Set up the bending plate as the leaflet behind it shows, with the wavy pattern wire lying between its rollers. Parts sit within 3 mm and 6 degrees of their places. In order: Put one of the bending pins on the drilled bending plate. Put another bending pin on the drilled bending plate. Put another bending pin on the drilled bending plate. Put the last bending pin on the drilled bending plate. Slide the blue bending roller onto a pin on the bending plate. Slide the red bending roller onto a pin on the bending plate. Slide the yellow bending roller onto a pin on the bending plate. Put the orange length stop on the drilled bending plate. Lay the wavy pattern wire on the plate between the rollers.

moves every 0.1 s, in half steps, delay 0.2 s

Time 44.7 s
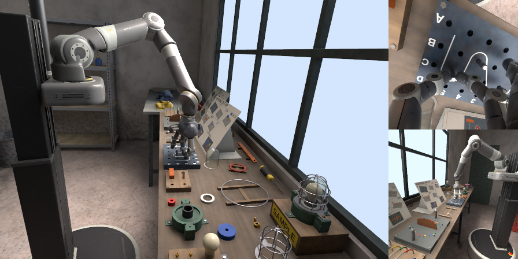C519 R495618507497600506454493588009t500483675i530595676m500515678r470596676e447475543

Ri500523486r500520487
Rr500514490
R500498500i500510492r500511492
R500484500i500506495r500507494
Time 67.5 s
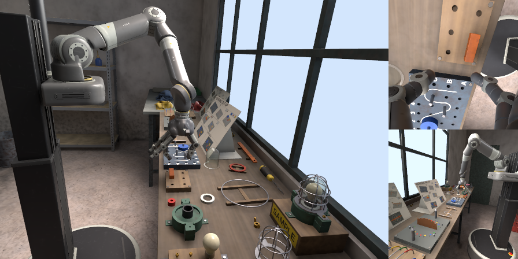C519 R489609476498600499403498474064t500455676i530624658m500543678r470624657e450470537

R493498390500482500500e549520440
R495498390498484500500
R495498392498484500500
R493500392500484500500
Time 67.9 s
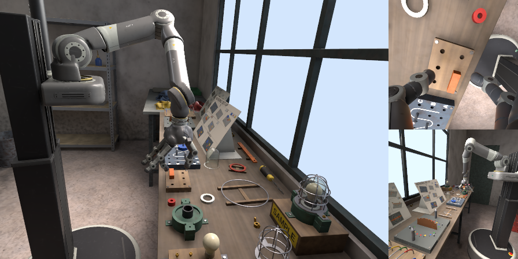C519 R487608452498600499408498461064t500455676i530624658m500543678r470624657e462474524

R494508398500482500500
R495516410498482500500
R496526446498488500500i500501499
R499532482
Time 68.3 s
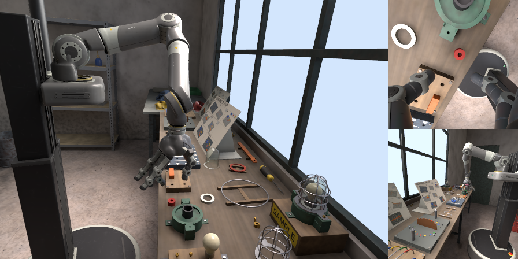C519 R486610429498600499414498449064t500455676i530624658m500543678r470624657e471479508

R500522500
Ri500502498
hold
hold
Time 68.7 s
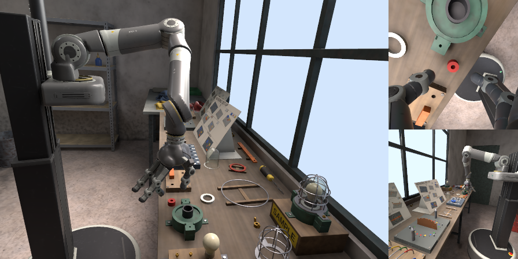C519 R486615424498600499416497446064t500455676i530623659m500543678r470624657e475484501

R500512500t500504500i500502498m500496500
R500528500t500512500m500488500
R500540498e508532497
R498544500t500503500i500502498m500496499
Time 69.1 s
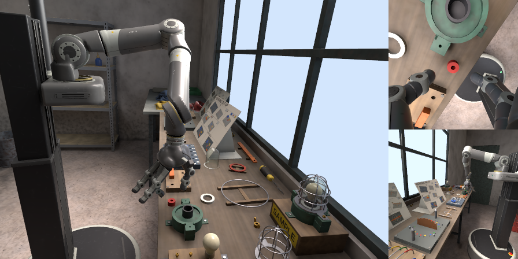C519 R486617424498600498416497446061t500456676i530622659m500541678r470624657e475485502

R498540500t500502500m500498500
R500530500t500502500m500497500
R500516500t500506499i500500499m500490498r500498502
Rt500501500i500503497m500499500r500500499
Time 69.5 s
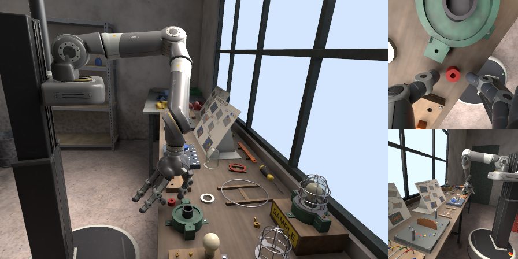C519 R486625424498600498416497446046t500464676i530621660m500533678r470624657e477492500

Rt500505499i500502498m500494499r500499501
Rt500501500i500503497m500503501r500502498
Rt500503501i500505495m500498501r500503497
Rt500503501m500497501
Rt500504500
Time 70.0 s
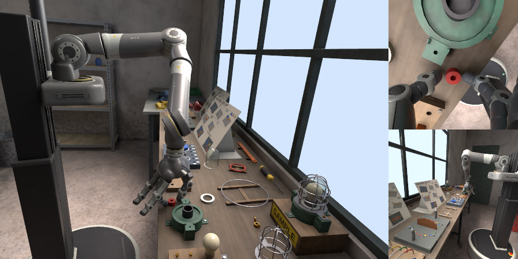C519 R486627424498600498416497446036t500468675i530618663m500527677r470622659e477493499

Rt500505500m500495500
Rt500505500m500495500
Rt500505500m500495500
Rt500505500m500495500
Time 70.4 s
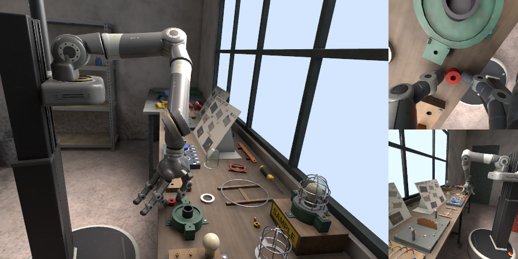C519 R486627424498600498416497446028t500472676i530619662m500523678r470621660e477493500

Rt500502500m500497499
Rt500505498i500504497m500491496r500501499
Rt500508497i500499501m500486494r500497502
R500498500t500509496i500495504m500485494r500493505
R500484500t500510497i500491507r500493505
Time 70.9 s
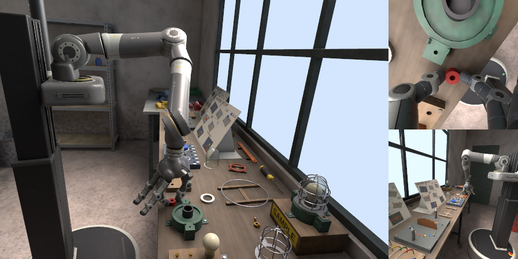C519 R486626424498600498416497446023t500474676i530620661m500520678r470620661e477493500

R500468504i500492506m500486495r500496503
R498460522500502500500i500494504r500499500
R498460544500506500500i500496503r500501499
R500464572500510500500i500496503
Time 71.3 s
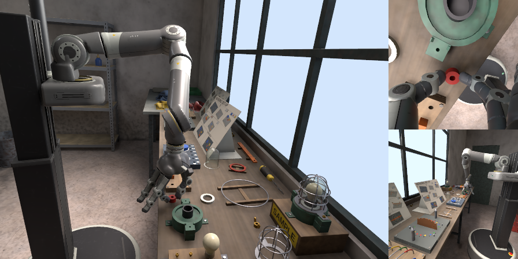C519 R486622425498600498416497446022t500475676i530612668m500520678r470607671e476490500

R499472590500512500500
R500478598500512502500i500499501r500504497e458464578
R500480602500510502500e454468574
R500482602502510500500e451466568
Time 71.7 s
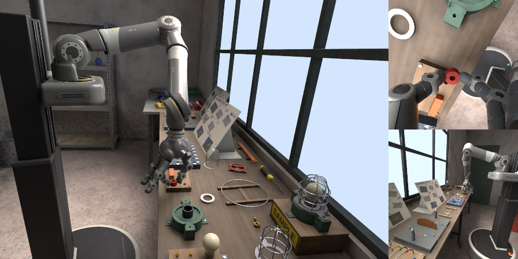C519 R485615441498600498412498453022t500475676i530607671m500520678r470604673e470481512

R498482600502512500500
R498484600500512502500
R498486600500510502500
R498486602502510500500
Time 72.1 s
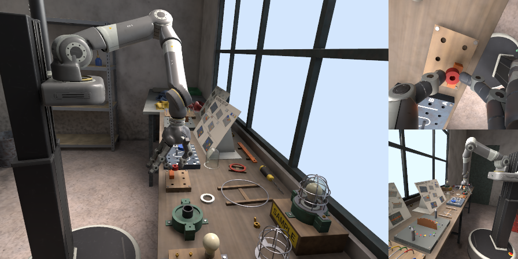C519 R485611461498600499408498460022t500475676i530607671m500520678r470602674e459473528

R498486602502512500500e442476549
R498488600500510500500
R498490602500510500500
R498492602500510500500
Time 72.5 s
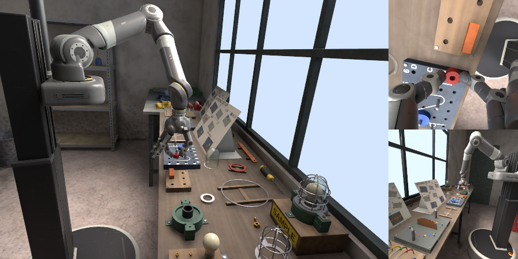C519 R485608486498600499405498469022t500475676i530606671m500520678r470602674e446467539

R498494598500510500500
R499504584502512500500
R499512564502510502500
R499520536e491518517
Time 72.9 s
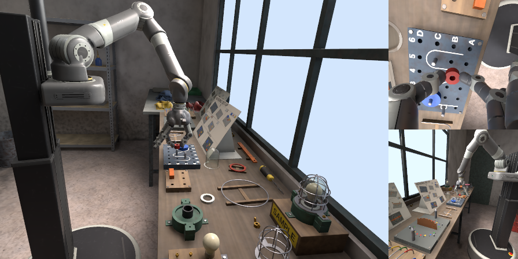C519 R484606509498600499403498477022t500475676i530606671m500520678r470602674e434464548

R501524510500502500500
R500516500
hold
hold
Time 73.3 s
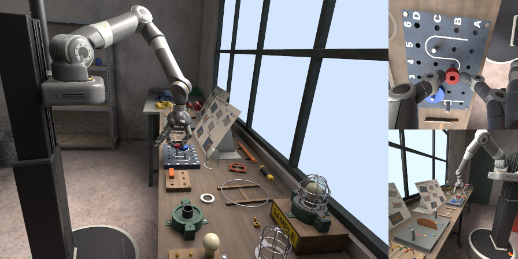C519 R484610515497600499402497481022t500475676i530606671m500520678r470602674e431467552

hold
hold
R500504498
R498508498
R498510498
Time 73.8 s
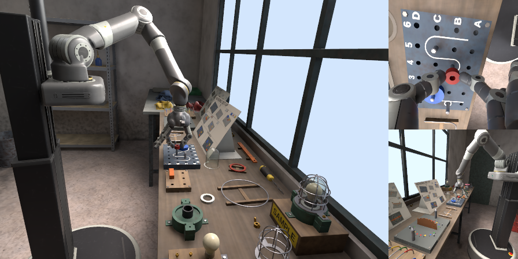C519 R484611515497600499402497481022t500475676i530606671m500520678r470602674e431468552

R500510500
R502510500
R500510500
R500510500
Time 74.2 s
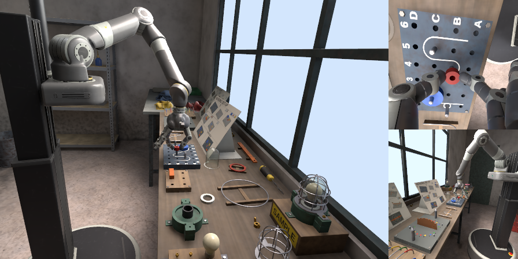C519 R484613515497600499402497481022t500475676i530606671m500520678r470602674e432469552

R500510500
R500510500
R498510500
R498510500
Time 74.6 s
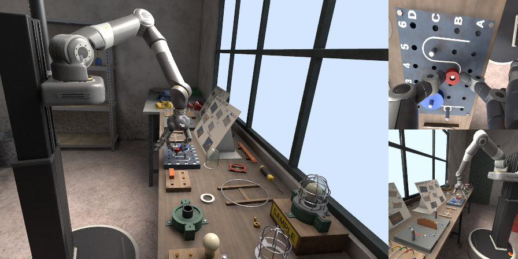C519 R484615515497600499402497481022t500475676i530606671m500520678r470602674e433471552

R500510500
R502510498
R500510498
R500510500
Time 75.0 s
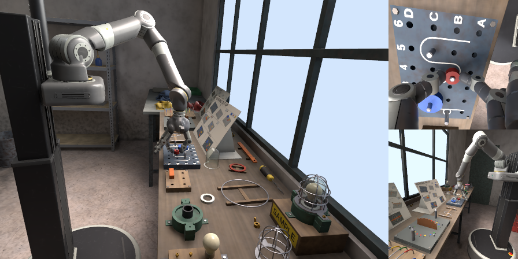C519 R484618515497600499402497481022t500475676i530606671m500520678r470602674e434472552

R500508500
R500506500
R500502500
hold
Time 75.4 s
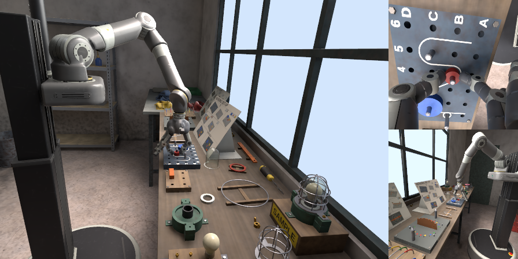C519 R484620515497600499402497481022t500475676i530606671m500520678r470602674e435474552

hold
Rt500505498i500501499m500493498r500503498
Rt500499500i500501500m500499500r500501500
Rt500498500i500501500m500501500
Rt500497500m500502500
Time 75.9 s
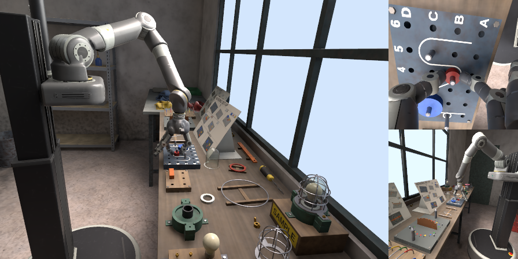C519 R484620515498600499402498481022t500475676i530606672m500520678r470602674e435474552

Rt500496500m500503499
Rt500491500i500505497m500509499r500507496
Rt500480500i500507495m500517500r500513491
Rt500473500i500513490m500520501r500511492
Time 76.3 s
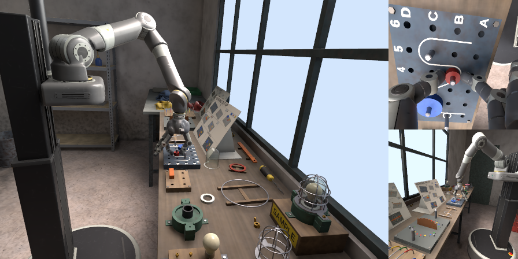C519 R484620515498600499402498481026t500473675i530606672m500523678r470602674e435474552

Rt500474499i500512490r500510492
Rt500480499i500510492r500511491
Rt500491500i500507494r500510492
Rt500505501
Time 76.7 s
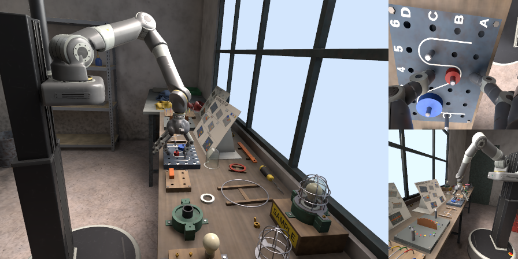C519 R484620515498600499402498481068t500451675i530617663m500542678r470614666e435474552

Rt500510501r500503497
Rt500510501i500503497
Rt500508501r500501499
Rt500507500
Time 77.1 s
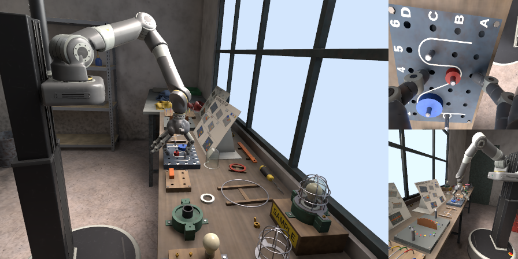C519 R484620515498600499402498481075t500446676i530622660m500545678r470624658e436474552

R498492500
R498476500
R500462498500504500500t500500499
R502456496500510500500t500498500
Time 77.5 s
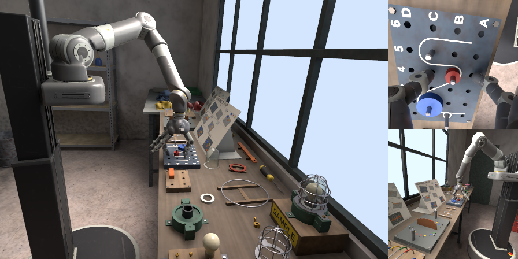C519 R484620515498600499402498481067t500454676i530622659m500545678r470625657e435474552

R502458494500520500500
R501464492500530500500
R501468490500534500500
R501472488500536500500
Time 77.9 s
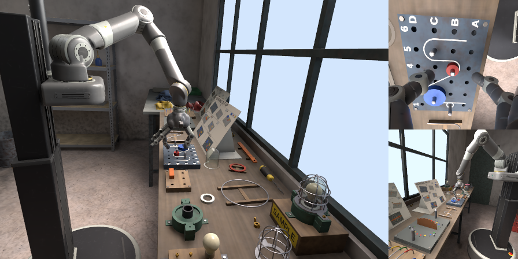C519 R484611514498600500401498489067t500454676i530622659m500545678r470625657e432466551

R503472488500536500500e492484495
R503470486500536500500e492484495
R501466486500536500500e491480493
R503462484500536500500
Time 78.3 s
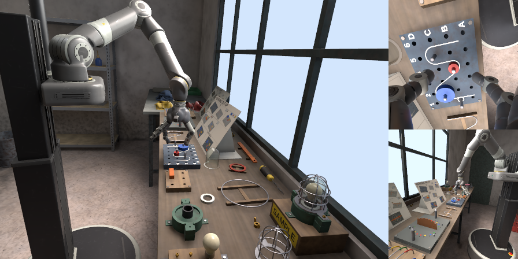C519 R484604512499600500401499517068t500453676i530622659m500545678r470625657e430461549

R503462482500536500500
R502460480500536500500
R502458480498534500500
R505458482498534500500
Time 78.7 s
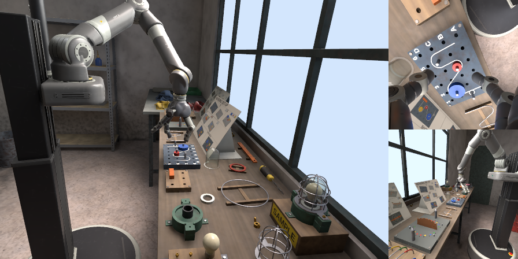C519 R485596508499600501410499543068t500453676i530622659m500545678r470625657e428456547

R505460482500536500500
R503464482500536500500
R503466482500536500500
R503464482498536500500
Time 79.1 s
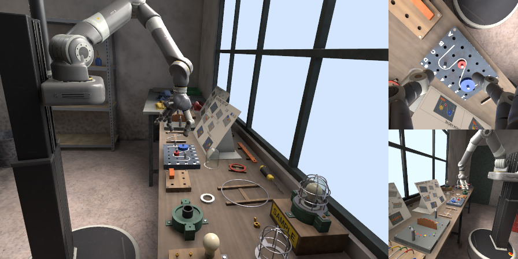C519 R486587504500600501425499566068t500453676i530622659m500545678r470625657e426450544

R503466484498534500500
R501468484500534500500
R501472486500530500500
R503478490500522500500
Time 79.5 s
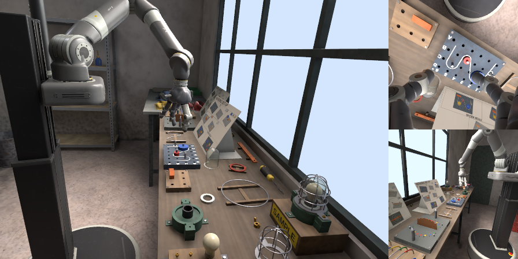C519 R486579500500600500446500584068t500453676i530622659m500545678r470625657e423447542

R502488496498512502500
hold
R500500500500500500500
hold
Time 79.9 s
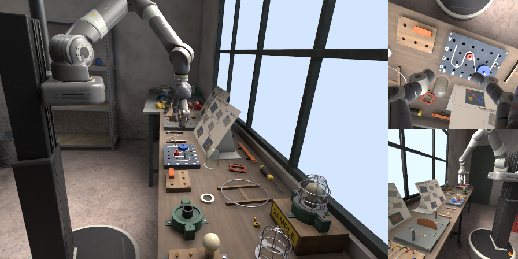C519 R486574498500600500462500592068t500453676i530622659m500545678r470625657e421445541

hold
B500500502
B500500510
B500500521
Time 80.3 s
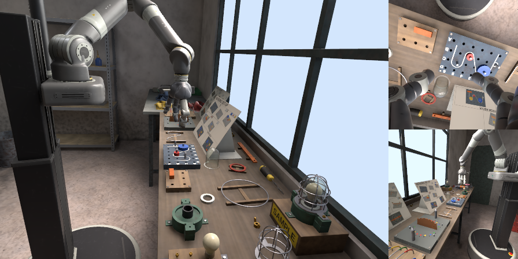C519 R486574498500600500462500592068t500453676i530622659m500545678r470625657e421445541

B500500532
B500500542
R500500502 B500500551
B500500559
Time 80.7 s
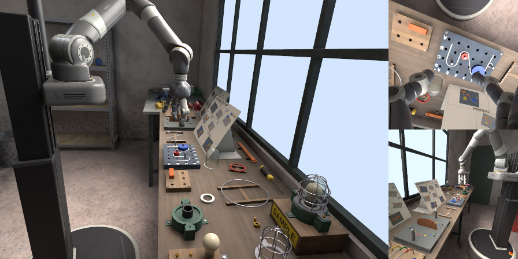C519 R485574504500600500457500590068t500453676i530622659m500545678r470625657e417445544

B500500566
R498500500 B500500571
B500500575
B500500577
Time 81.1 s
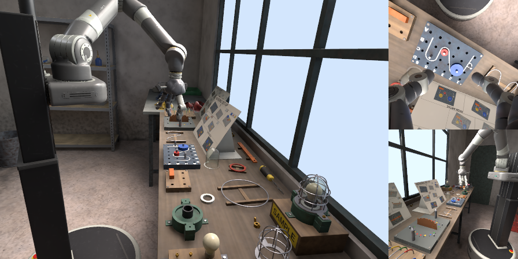C519 R477574524500600500441500581068t500453676i530622659m500545678r470625657e404445551

B500500578
B500500577
B500500575
B500500570
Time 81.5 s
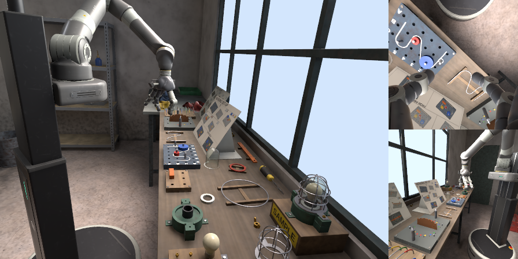C519 R464574545500600500426500567068t500453676i530622659m500545678r470625657e384445557

B500500564
B500500557
B500500549
B500500540
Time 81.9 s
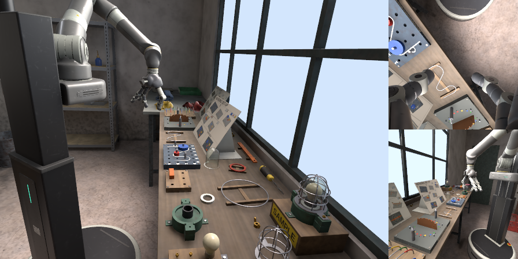C519 R443574566500600500412500547068t500453676i530622659m500545678r470625657e365445558

B500500530
R502500500 B500500519
hold
R504500498 B505500501
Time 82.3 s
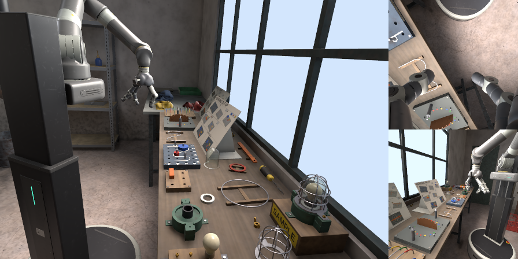C519 R430574574500600500407500536068t500453676i530622659m500545678r470625657e354445557

B515500499
B527500500
R500502506 B537500500
B546500499
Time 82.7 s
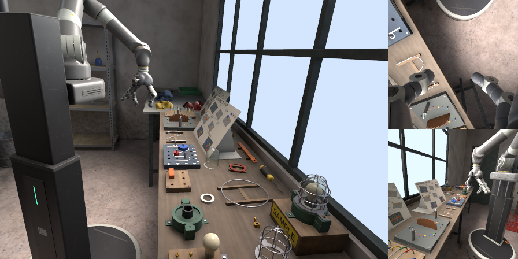C519 R430574577500600500406500534068t500453676i530622659m500545678r470625657e354445559

B553500499
B559500500
B564500500
B566500500
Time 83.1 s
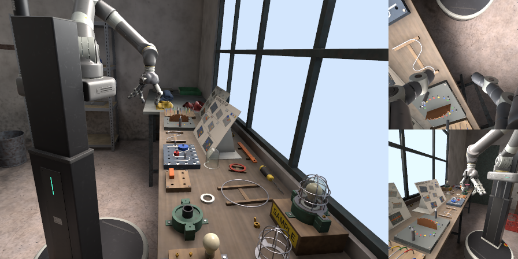C519 R437574596500600500406500534068t500453676i530622659m500545678r470625657e361444577

B565500500
B563500500
B558500500
B551500500
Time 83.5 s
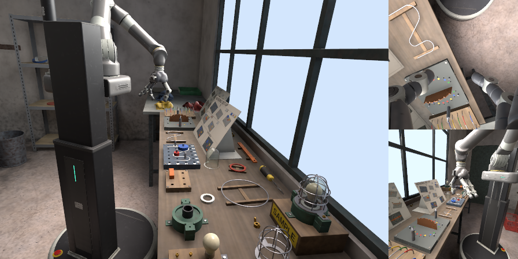C519 R447574622500600500406500534068t500453676i530622659m500545678r470625657e371445604

B543500500
B534500500
R500498498 B523500500
B512500500
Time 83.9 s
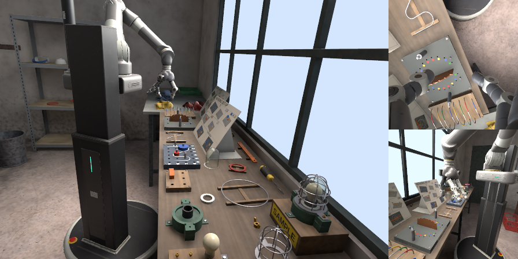C519 R456574644500600500406500534068t500453676i530622659m500545678r470625657e379445625

hold
hold
hold
hold
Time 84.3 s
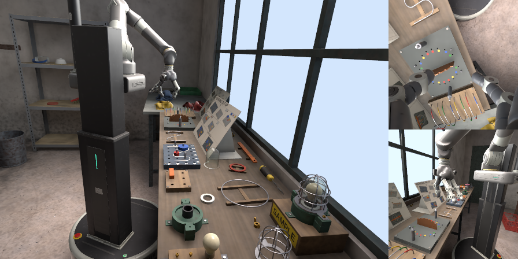C519 R458574650500600500406500534068t500453676i530622659m500545678r470625657e382445632

R516502501
R536504499500502502500
R562510499
R584512501500502504500
